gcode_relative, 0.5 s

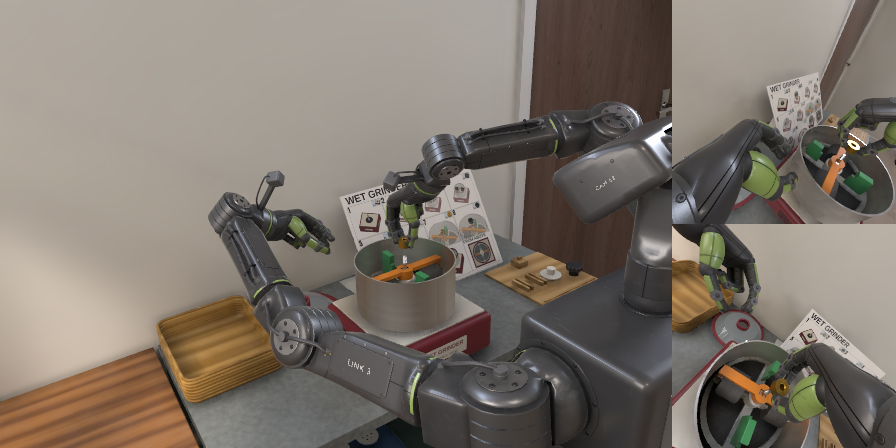R 535 -5 260, 0 0 -100, 100 0 0, 19, tips 15 29 124, 24 63 125, 6 64 125, -10 43 56, -22 42 50. L 616 137 262, -41 -62 -67, -84 55 0, 27, tips 15 -26 124, 24 -67 126, 6 -67 125, -10 -40 66, -21 -39 60. Base. Camera -290 590 748, 81 -43 -40, -50 -86 -8

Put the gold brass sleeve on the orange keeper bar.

T1 G91 G1 X-0.2 Y1.9 Z-8.8 A0.0 B0.0 C0.0 S4.1
T1 M100 (thumb) 0.9 -4.3 1.5
T1 M100 (index) 0.1 1.2 -0.3
T2 G91 G1 X0.0 Y-0.4 Z0.1 A0.0 B0.0 C0.0 S26.9
